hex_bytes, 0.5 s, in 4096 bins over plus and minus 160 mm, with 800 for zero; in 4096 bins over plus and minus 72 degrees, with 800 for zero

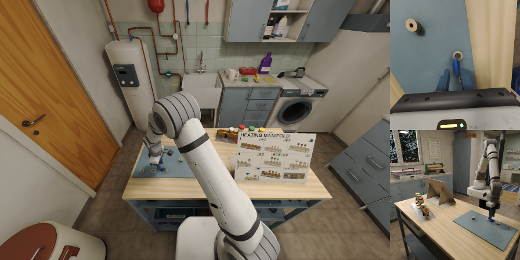R -212 691 448, 0 100 0, -15 0 -99, 24. Base. Head 0 42. Camera 753, 0 67 74, 100 0 0

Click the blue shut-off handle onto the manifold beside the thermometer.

8058268558018017F0C8D800800800800800
